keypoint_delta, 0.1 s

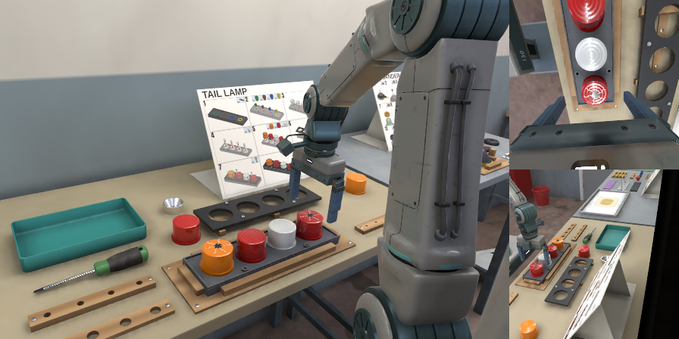R 148 395 746, 0 100 1, -58 -1 82, 110. Base. Camera 1351, 2 40 92, 100 -6 0

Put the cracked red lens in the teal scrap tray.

R499512501482500525519500473 B500500500
